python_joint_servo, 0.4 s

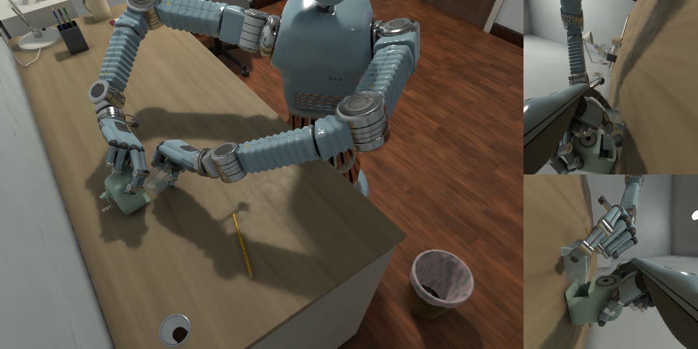R joints -50 94 43 100 18 32 21, 553 -426 828, 73 -20 -65, 45 86 24, 64, tips 16 44 128, 25 124 129, 6 124 128, -10 64 57, -22 62 51. L joints 113 15 -93 74 -7 22 60, 473 -363 785, 35 -48 -80, 61 77 -20, 31, tips 15 -52 129, 15 -130 128, 7 -70 67, -9 -65 58, -22 -63 51. Torso joints 175. Camera 1003 55 1487, -62 -18 -77, -21 98 -6
right.servo_j([-0.865, 1.636, 0.758, 1.743, 0.311, 0.558, 0.365])
right.gripper.move(0.064)
right.move_thumb(0.016, 0.044, 0.128)
right.move_index(0.025, 0.124, 0.129)
right.move_middle(0.006, 0.124, 0.128)
right.move_ring(-0.010, 0.064, 0.057)
right.move_little(-0.022, 0.062, 0.051)
left.servo_j([1.965, 0.258, -1.631, 1.284, -0.130, 0.383, 1.048])
left.gripper.move(0.031)
left.move_thumb(0.015, -0.052, 0.129)
left.move_index(0.015, -0.130, 0.128)
left.move_middle(0.007, -0.070, 0.067)
left.move_ring(-0.009, -0.065, 0.058)
left.move_little(-0.022, -0.063, 0.051)
torso.move(0.175)

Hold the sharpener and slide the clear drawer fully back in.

right.servo_j([-0.864, 1.637, 0.757, 1.746, 0.311, 0.554, 0.365])
right.gripper.move(0.049)
right.move_thumb(0.017, 0.061, 0.128)
right.move_index(0.024, 0.107, 0.127)
right.move_middle(0.007, 0.109, 0.125)
right.move_ring(-0.010, 0.065, 0.057)
left.servo_j([1.963, 0.230, -1.627, 1.219, -0.129, 0.418, 1.045])
left.gripper.move(0.016)
left.move_thumb(0.015, -0.069, 0.127)
left.move_index(0.018, -0.099, 0.126)
left.move_middle(0.008, -0.070, 0.067)
left.move_ring(-0.010, -0.065, 0.057)
left.move_little(-0.021, -0.063, 0.051)
